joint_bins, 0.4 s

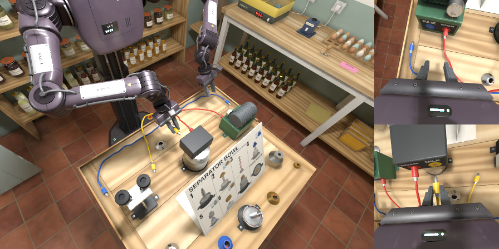R joints 66 26 -79 97 -71 -40 -30, 522 -18 167, 41 14 -90, 0 -99 -15, 16. L joints 56 74 -82 120 -53 -40 -52, 448 298 133, 43 9 -90, 11 -99 -4, 36. Torso joints 868. Base. Camera 852 -305 867, -37 41 -83, 67 74 7

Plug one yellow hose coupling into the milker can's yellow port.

130 126 130 118 129 135 122 0 128 128 128 128 128 128 128 84 128 128 128 128
